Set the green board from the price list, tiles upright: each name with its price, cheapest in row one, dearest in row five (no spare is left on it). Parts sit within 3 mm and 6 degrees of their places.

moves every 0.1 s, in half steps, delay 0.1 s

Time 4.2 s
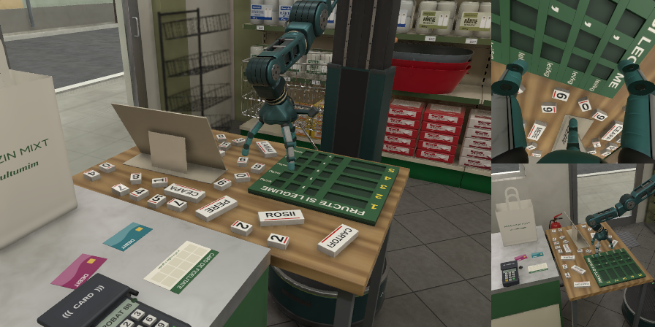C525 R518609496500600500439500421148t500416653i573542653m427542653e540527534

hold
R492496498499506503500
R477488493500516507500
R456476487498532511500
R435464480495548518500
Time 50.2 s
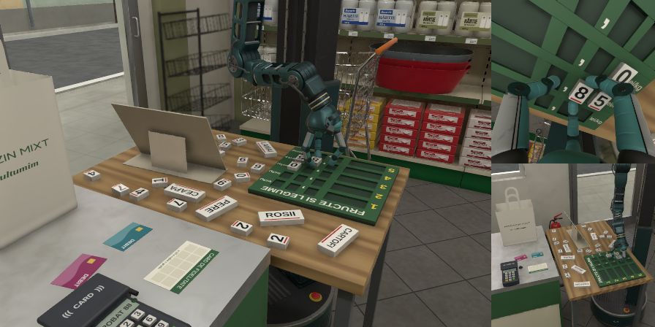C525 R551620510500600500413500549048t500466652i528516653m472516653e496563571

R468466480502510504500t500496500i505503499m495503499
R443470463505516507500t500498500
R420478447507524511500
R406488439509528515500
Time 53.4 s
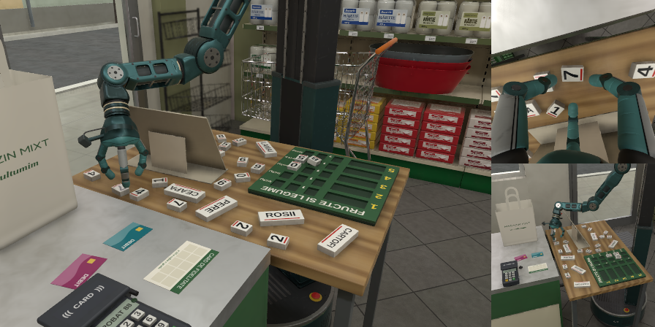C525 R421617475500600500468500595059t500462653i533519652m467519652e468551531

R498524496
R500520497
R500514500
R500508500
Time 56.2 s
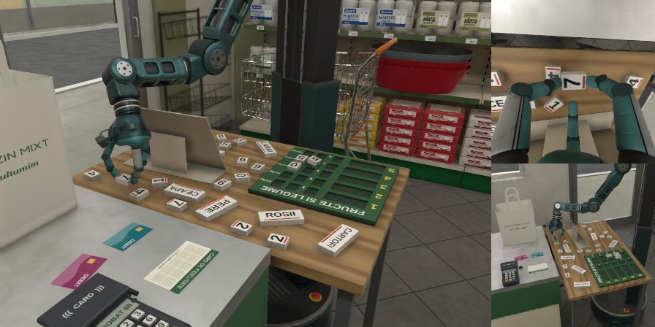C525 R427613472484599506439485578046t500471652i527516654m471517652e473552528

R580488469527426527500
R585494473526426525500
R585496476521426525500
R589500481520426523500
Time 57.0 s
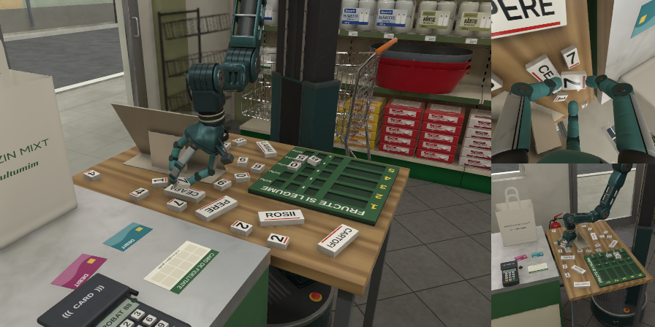C525 R461609461444582492421444476046t500471652i527516654m471517652e496557526

R583500517506420518500
R580500525504420514500
R579498529506420512500
R576498532509418512500
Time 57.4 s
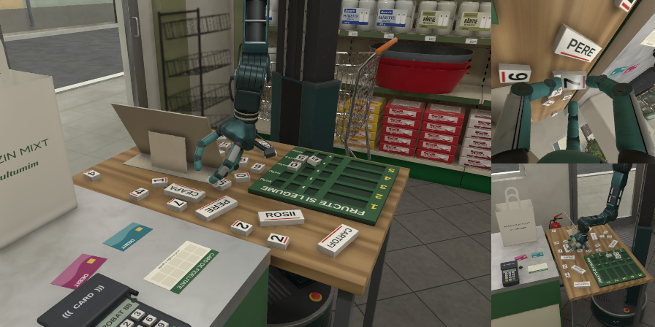C525 R479609464447576463456437436046t500471652i527516654m471517652e504562540

R575500534510420513500
R574500535511420511500
R574500535513420513500
R571500536516420512500
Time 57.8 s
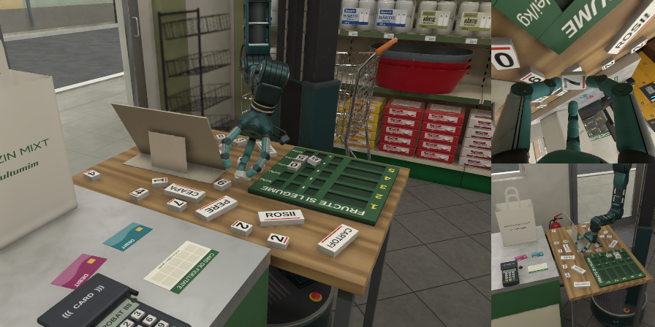C525 R496609471469575442507441420046t500471652i527516654m471517652e506564555

R571500536517420514500
R571500536517420514500
R570500537518420516500
R568502536519422518500
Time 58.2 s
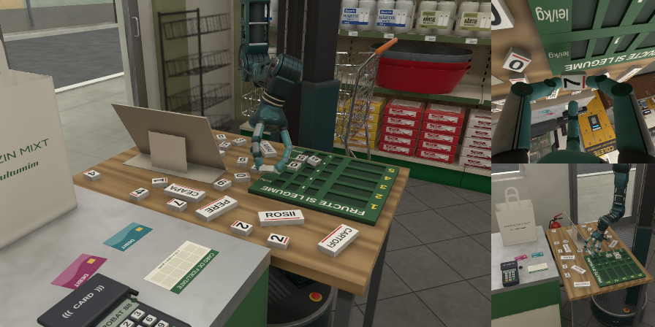C525 R513609478497581441557453433046t500471652i527516654m471517652e504564562

R568502536519422518500
R567502535521422519500
R564504535522422520500
R562506534524422524500
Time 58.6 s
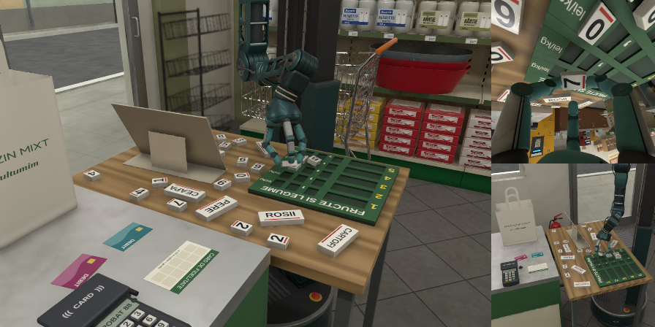C525 R528609487515589458591471472046t500471652i527516654m471517652e503564563

R559508531525422527500
R555512528526424528500
R547516524526430528500
R534516519523444526500
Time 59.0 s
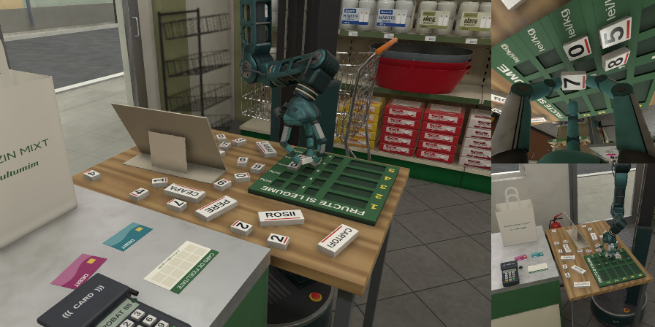C525 R540611494513598484597491524046t500471652i527516654m471517652e507564557

R521514512517460521500
R511514506510478513500
R503514502505492504500
R499510502
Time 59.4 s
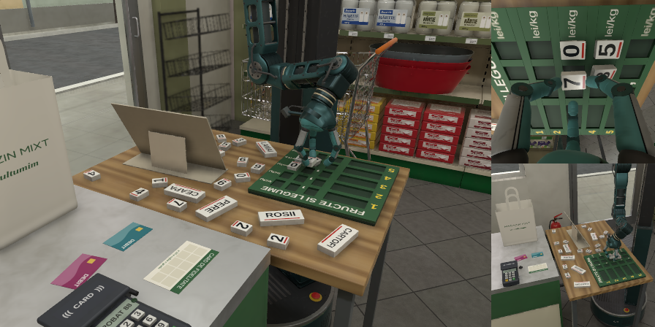C525 R545614497500600499585500552046t500471652i527516654m471517652e512564552

R499506502500500500500
hold
hold
hold
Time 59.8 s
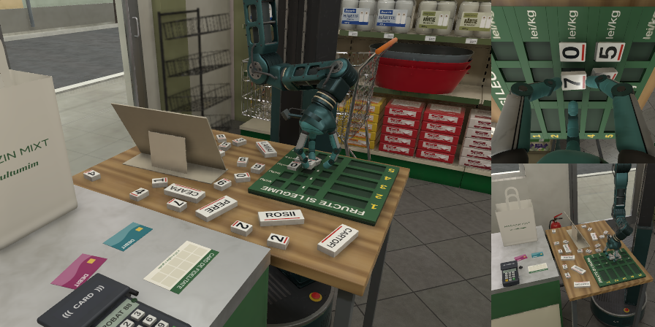C525 R545616498500600500585500553046t500471652i527516654m471517652e512564552

R497508500500502500500
R494516501501504498500
R496518502
R498516499
R500512500
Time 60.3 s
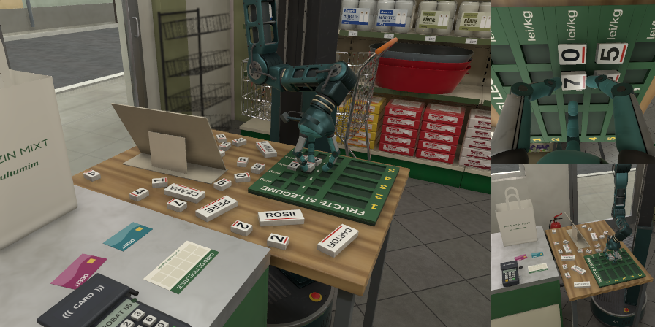C525 R545619498501600501586499551046t500471652i527516654m471517652e512564552

hold
hold
Rt500500501i498499498
hold
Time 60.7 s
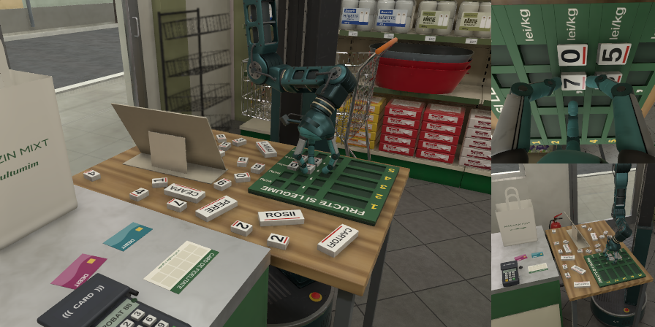C525 R545620498501600501586499551046t500471652i527516654m471517652e512564552

Ri497498498
Ri494497498
Rt500502499i494496498
Rt500503498
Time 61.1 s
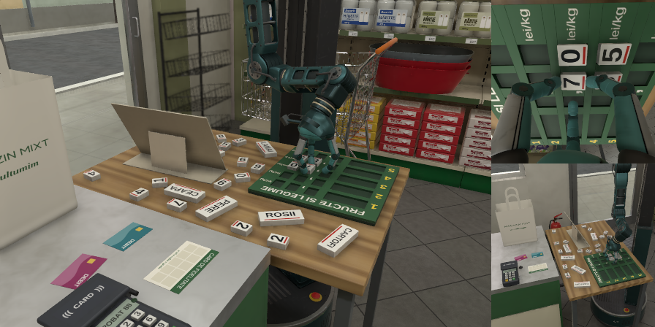C525 R545620498501600500586499551047t500470653i527516653m471517652e512564552

Rt500501499i499499500
Rt500501500i500500501
Rt500500501i501500500
Rt500499501i501501500m499501500
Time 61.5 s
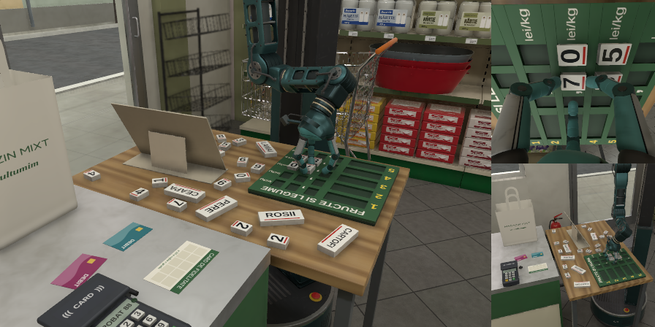C525 R545620498501600501586499551047t500469653i527516653m471517652e512564552

Rt500498500i502501499m498501500
Rt500496500m497502500
Rt500494500i504502500m496502500
Rm498501500
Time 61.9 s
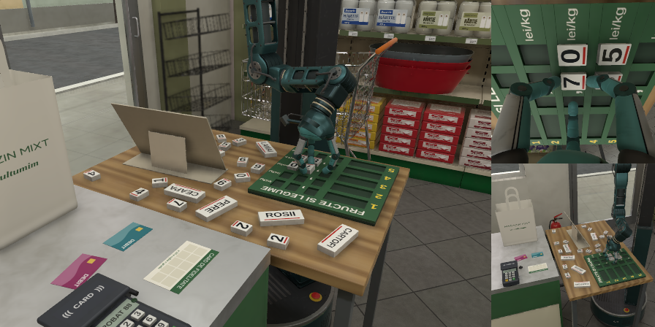C525 R545620498500600501586499551050t500468653i529517652m470517652e512564552

Rt500495500i505503500m501500500
hold
Ri505503501
R498500499
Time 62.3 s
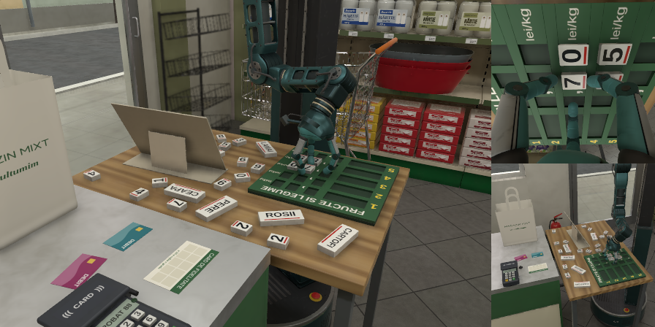C525 R545620498501600500586499551056t500462653i530517652m469518652e512564552

Rt500500501i505503501
R500494500t500501500
R500486500t500502500
R497482495
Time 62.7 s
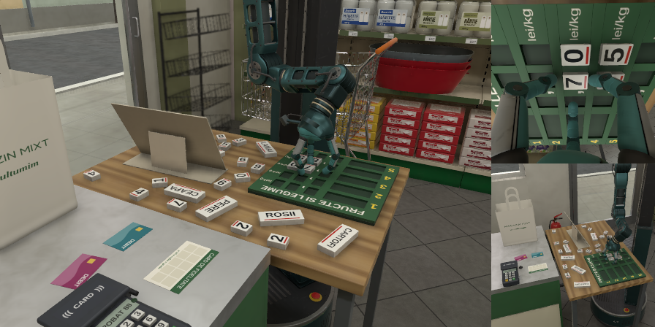C525 R544620497501600501586499551057t500462653i532519652m469518652e512564552

R493482489500502500500
R490482487500506500500t500499500i498499500
R482482481500514500500t500500499i497498500
R460488463497530500500
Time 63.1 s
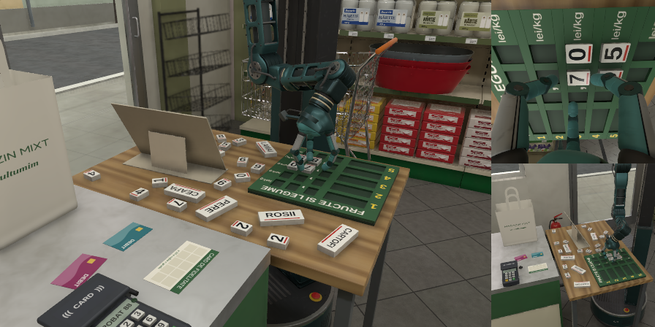C525 R543616496501600501587499550058t500463653i535520653m469518652e512564552

R436496445497544500500i498499500
R421500433498552499500t500501500
R414500425498554499500
R410500424497554500500
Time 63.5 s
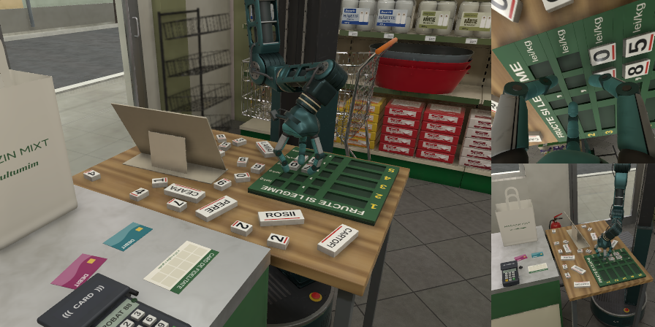C525 R531614485502600499597499523056t500464652i532518653m469518652e513563546

R410500424497552500500
R410500427497552500500
R409500428497552500500
R406500429499552502500
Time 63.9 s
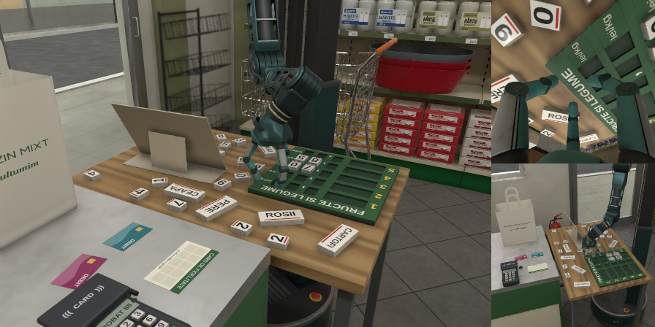C525 R512615469502600497599498484055t500464652i532518653m469518652e512560532

R405500430502552501500
R410500437503552502500
R418500446504548501500
R442506464504536501500
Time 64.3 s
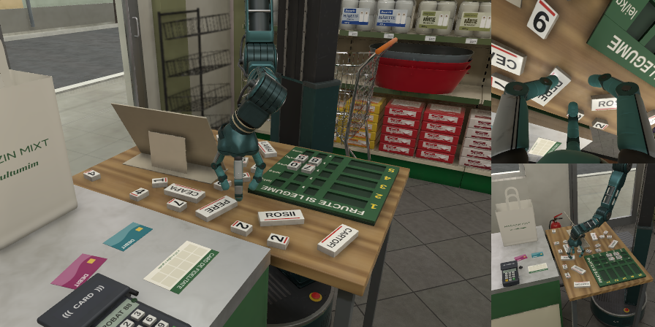C525 R492615454500600498585499447055t500464652i532518653m469518652e506550512

R466510481502524501500
R487510494
R498508499500502500500
hold
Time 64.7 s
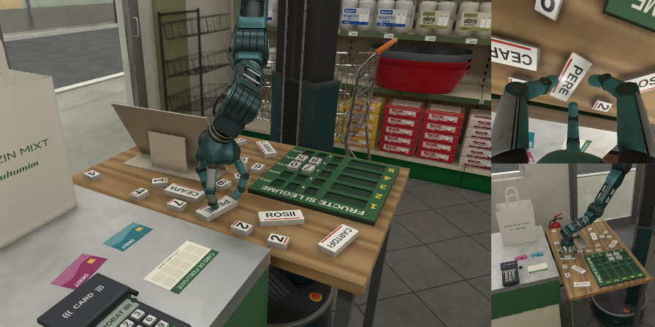C525 R483616449500600500573500432055t500464652i532518653m469518652e501541501

R500502500500500500500
hold
hold
R500512500t500497500i502501500m497502500
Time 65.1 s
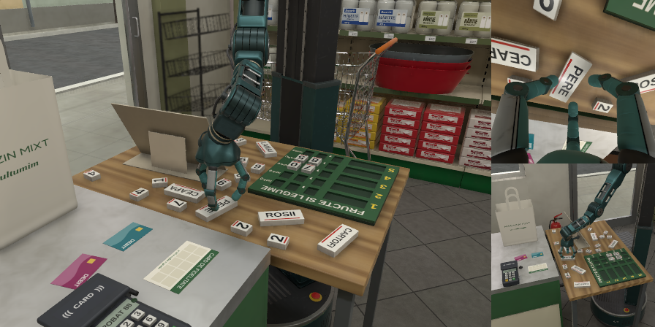C525 R483617449500600500573500432055t500464652i532518653m469518652e500541500

R500522500t500494500i505503500m494503500
R500524500t500494500
R501520498
R500514500
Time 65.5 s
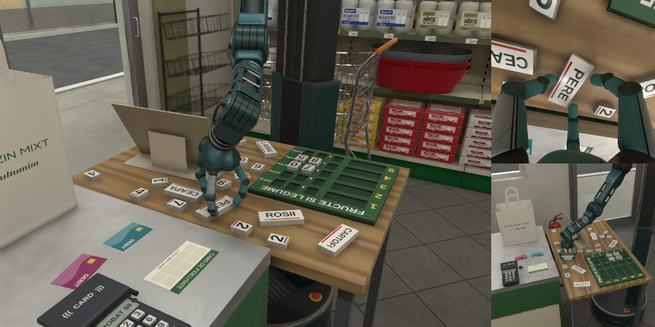C525 R483621449500600500573500432065t500459652i535520653m465520652e500539498

R500508500
hold
hold
hold
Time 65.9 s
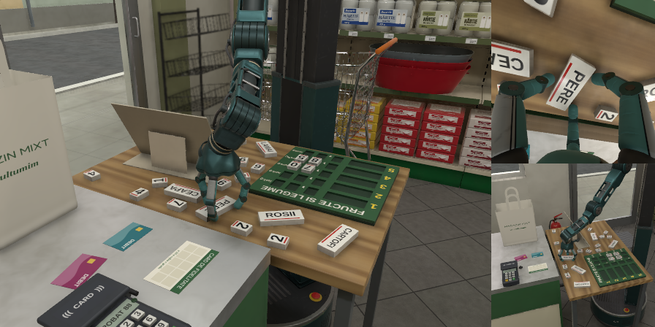C525 R483623449500600500573500432068t500458652i536521653m464521652e500537497

Rt500507500i495497500m505497500
hold
Ri495497500m505497500
Rm503498500
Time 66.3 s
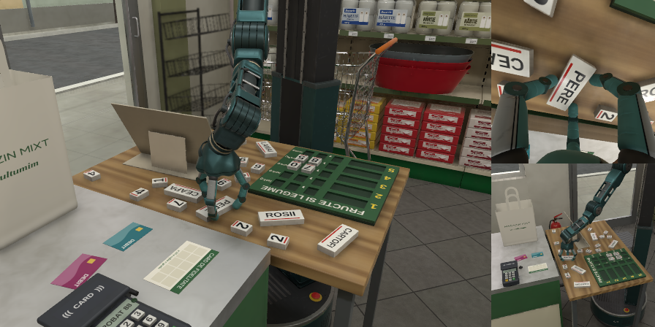C525 R483623449500600500573500432058t500464653i533519653m467519652e500537497

Rt500503500i497498500m504498500
Rt500504500i496498500m505497500
Rt500505499i495497499
Rt500506499i495497499
Rt500507498
Rt500508497i495497498m503498498
Ri496498499m501499499
hold
R500496500
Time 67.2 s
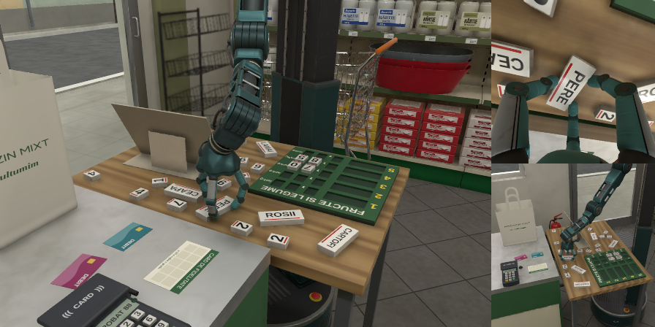C525 R483623449500600500573500432053t500465652i530517652m470517652e500537497

R501482498
R504466498497502498500
R518458494483510489500
R531458489472516481500
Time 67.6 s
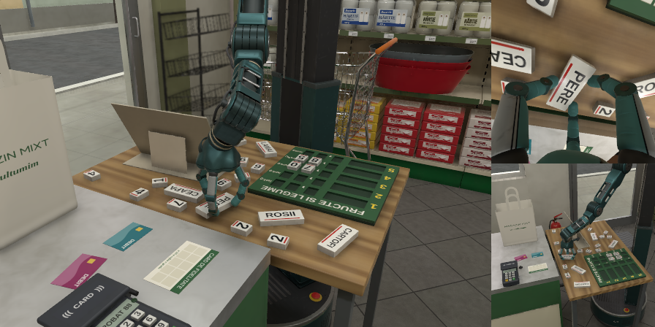C525 R483619448501600499573499431053t500465652i530517653m470517653e500540499

R549462493465520477500
R570470502457520477500
R589480516455524477500
R602484532460530473500
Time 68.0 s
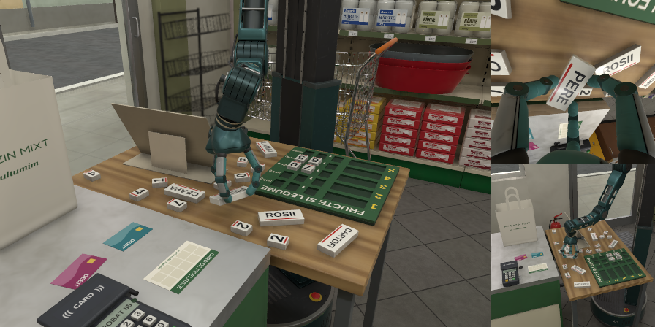C525 R494611446514595473561471426053t500465652i530517653m470517653e502552515

R608490544471534472500
R609494553482538471500
R606496556492540471500
R605496557501538470500
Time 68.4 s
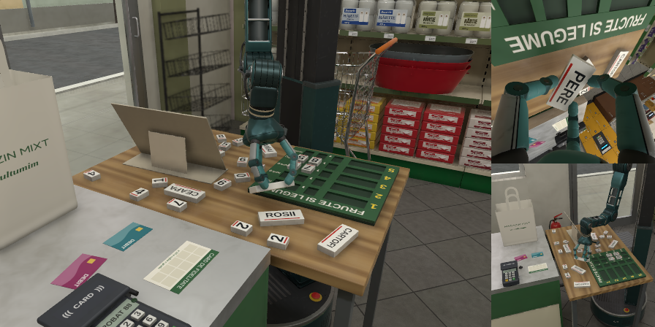C525 R516609454520583448534445424053t500465652i530517653m470517653e506561536

R605496557508536471500
R605496557514536473500
R605496560521536476500
R605498560528534481500
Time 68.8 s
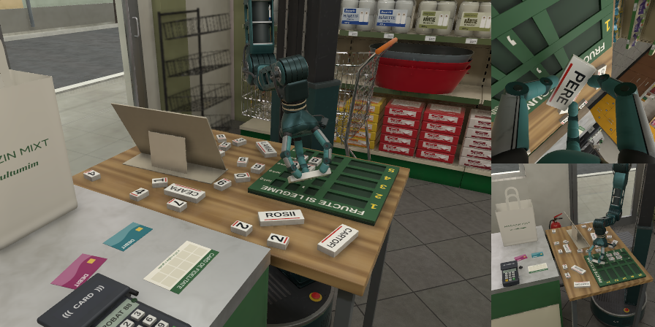C525 R539608467521581446500445417053t500465652i530517653m470517653e509563546

R604500559534532483500
R604504559540532491500
R599510558547530499500
R592516555552528508500
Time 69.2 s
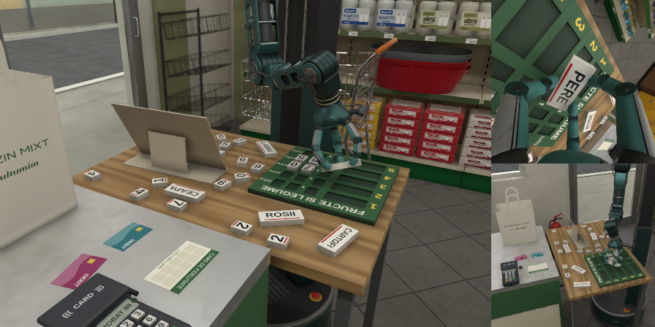C525 R561608481518590461473467410053t500465652i530517653m470517653e513563544

R575520547552526515500
R551522532543524516500
R528522519532518515500
R511518509517508508500
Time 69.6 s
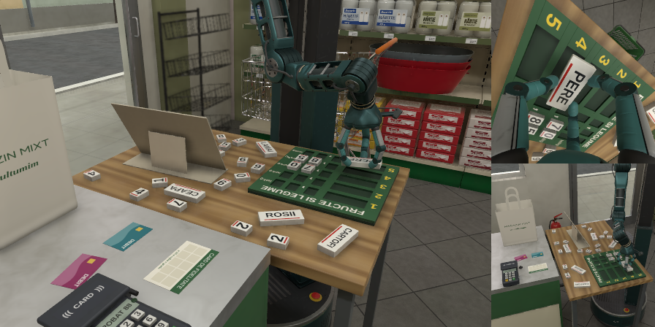C525 R576613492504600493456495410053t500465652i530517653m470517653e525558533

R503512502
R500508500500500500500
R498506499
hold
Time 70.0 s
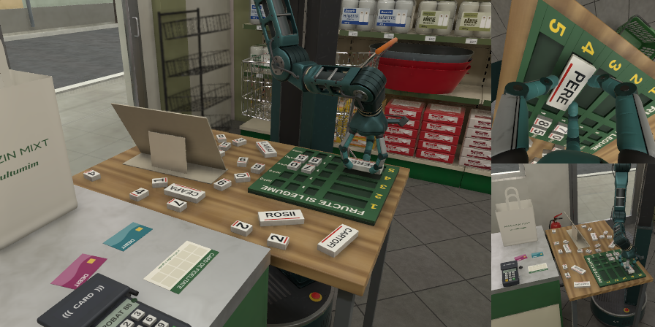C525 R577616494500600500453500412053t500465652i530517653m470517653e528556530

hold
R500500500
hold
R499502502
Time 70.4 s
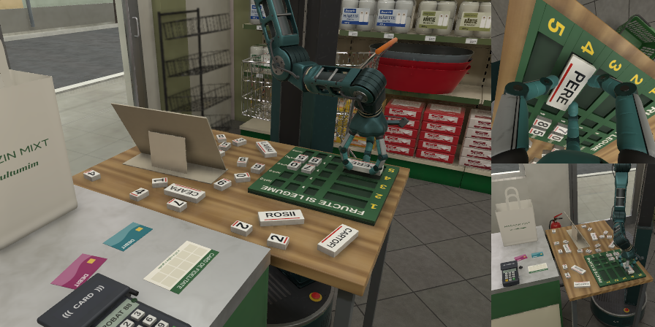C525 R577616493500600500453500412053t500465652i530517653m470517653e528556530

R500508500
R500516500
R502516501
R502514501
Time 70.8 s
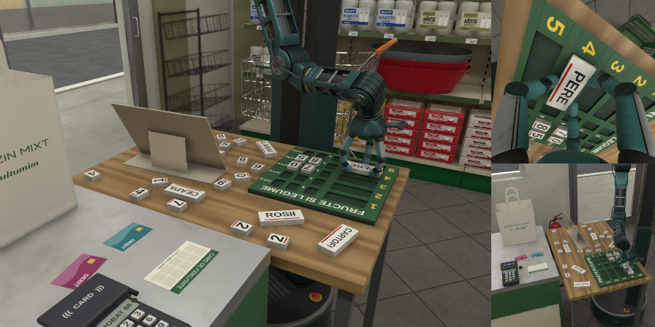C525 R577619494500600500453500412053t500465652i530517653m470517653e528556530

R500508500
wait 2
R500502500
hold
Rt500500501i501500500m500500501
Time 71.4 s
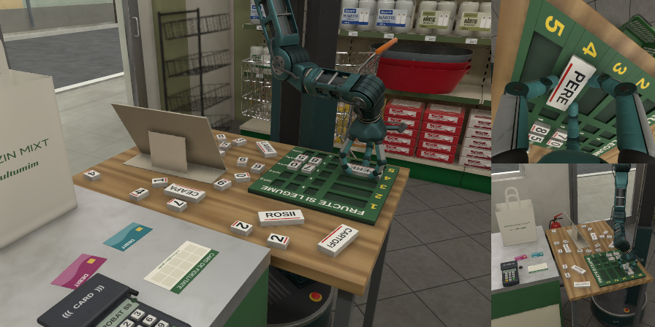C525 R577620494500600500453500412053t500465652i530517653m470517652e528556530

Rt500501501i501501500m500500501
Ri502501500
Rt500504500m500500499
R500502500t500503499m500500499
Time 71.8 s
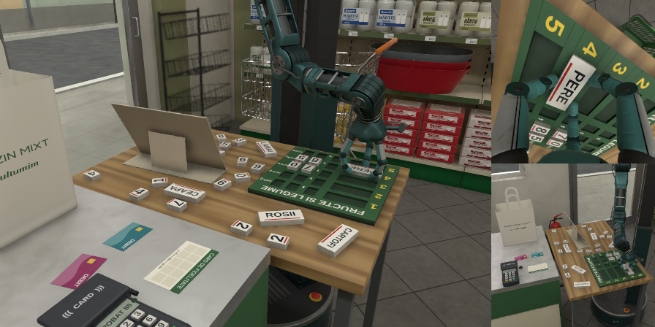C525 R577620494500600500453500412055t500464653i531518653m470517653e528556530

Rt500501500i499500500m500500499
Rt500499500m500500501
Rt500498500i501500500m499501501
Rt500497500i502501500m498501501
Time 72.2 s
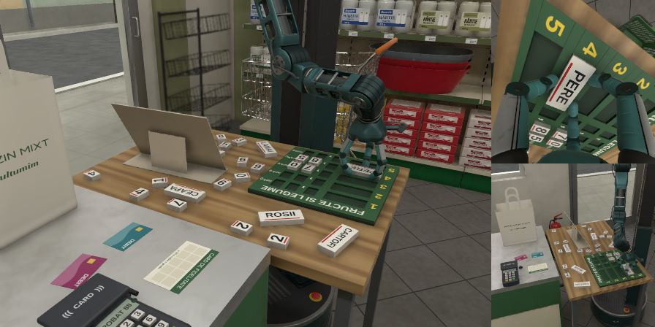C525 R577620494500600500453500412056t500463653i531518653m469518653e528556530

Rt500497500i503501500m497502500
Rt500494500i505503500m493504500
Rt500493499i505503500m491505500
Rt500494499i505503500m492505500
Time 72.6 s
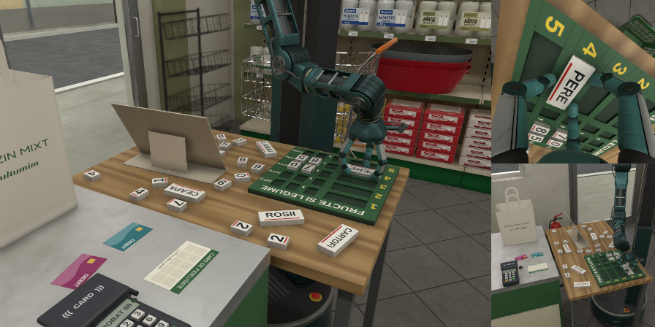C525 R577620494500600500453500412065t500458653i535520653m466520653e528556530

Rt500499500
Rt500501500
R498500499t500502500i502501500m498501500
R498498499
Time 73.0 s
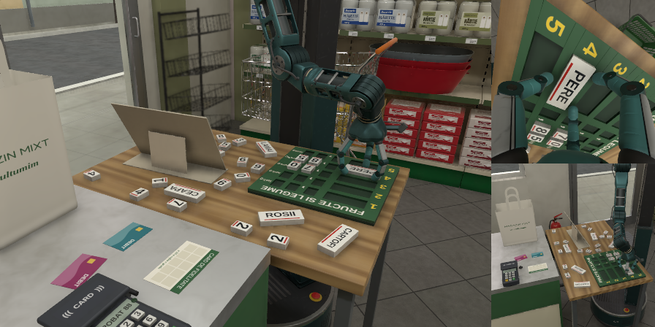C525 R577620494500600500453500412073t500455653i538522653m460523652e528556530

R497484498497498498500m501499500
R492468494489494494500i499499500m503498500
R468462480474486487500
R442464464458478485500
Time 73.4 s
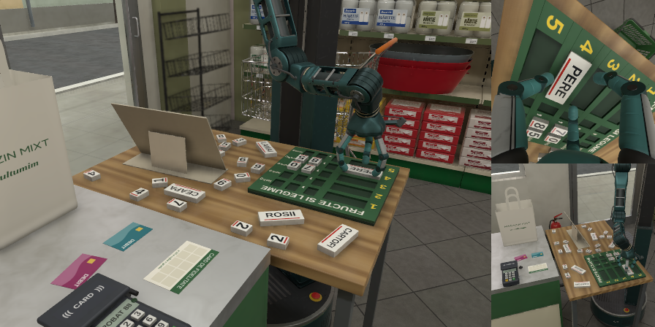C525 R576616492503600494455496411072t500456653i539522653m461522653e527557531

R415472453452478490500
R400480446452482496500
R392488443458484505500
R391492442464486513500
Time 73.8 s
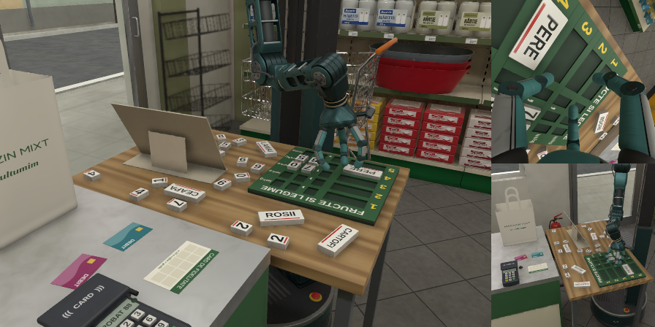C525 R557610481513592463468469411071t500456653i538522653m462522653e514562542

R391494442470486519500
R391496442474486523500
R389498443479486527500
R386498444483484528500
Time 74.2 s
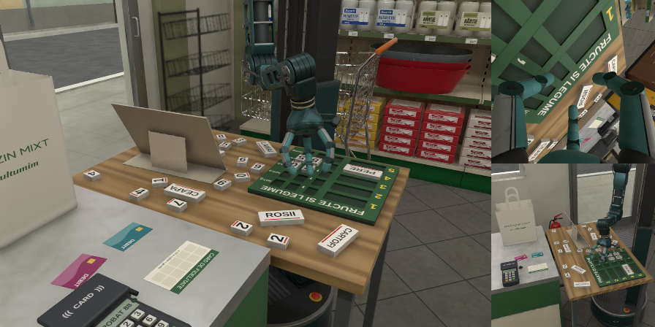C525 R534609468507584446484447417071t500456653i538522653m462522653e509563547

R385498445489482530500
R384500447494482531500
R383502448499480530500
R383504451505476529500
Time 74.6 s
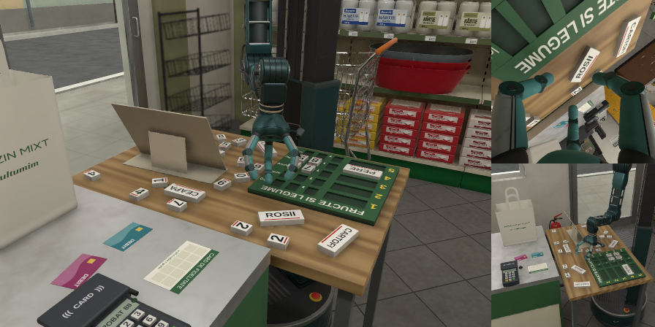C525 R509608457498580440507440420071t500456653i538522653m462522653e507563544

R382506456509472530500
R381506460513470528500
R377508469517466526500
R376508479520460523500
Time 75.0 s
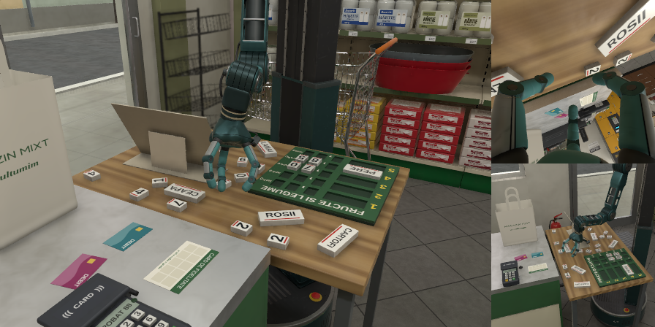C525 R484609449494584446535451420071t500456653i538522653m462522653e502560533

R378508496524454521500
R382508511525452520500
R387510531528448517500
R394510544529444515500
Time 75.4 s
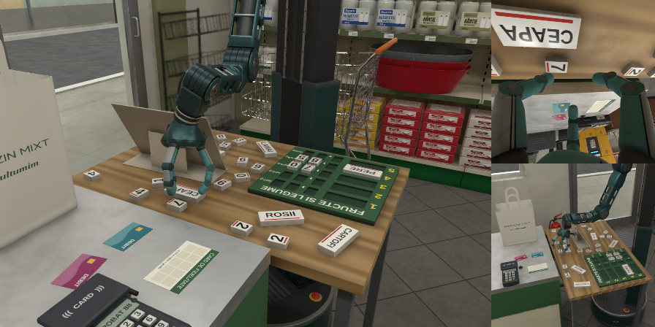C525 R459611450499591460567471431071t500456653i538522653m462522653e494556524

R402508553532440515500
R411506555533436513500
R428508550536434513500
R444510542533436513500
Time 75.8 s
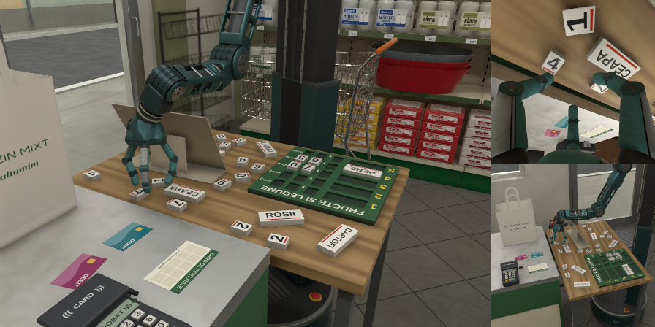C525 R438613462504598483593490464071t500456653i538522653m462522653e486554523

R465510528524450511500
R483512515515468507500
R495512506508484503500
R499510502
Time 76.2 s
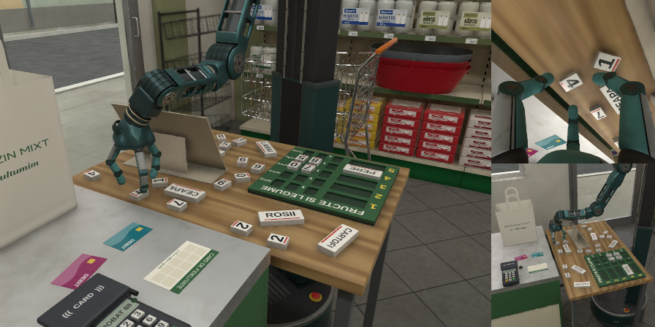C525 R432616467500600500600500495071t500456653i538522653m462522653e483554523

hold
hold
hold
hold
R500504497t500506500i495497500m505497500
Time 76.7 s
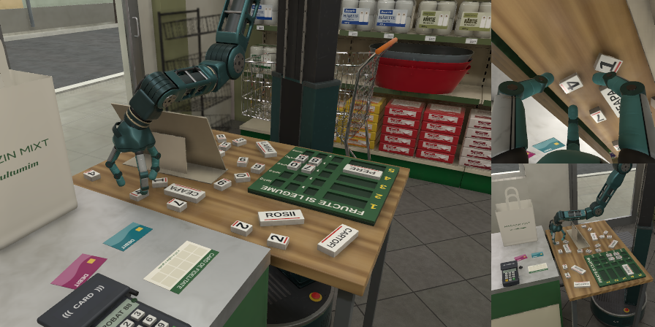C525 R432617467500600500600500496071t500456653i538522653m462522653e483554523

R499508494t500511500i490494500m510494500
R499512494t500512500i489494500m511494500
R500516497t500503499i496498499m504498499
R500518500t500507498i491495497m509495497
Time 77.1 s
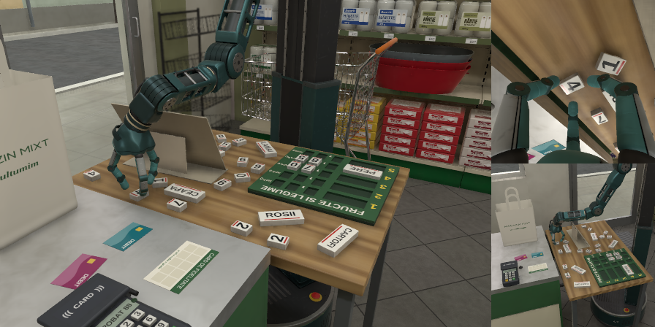C525 R432619467500600500600500496049t500467653i529517653m471516653e483553522

R500518500t500501500i499499500m501499500
R500514500500502500500t500505499i495497499m505497499
R500508500t500500501i501501501m499501501
Rt500502500i497498500m503498500
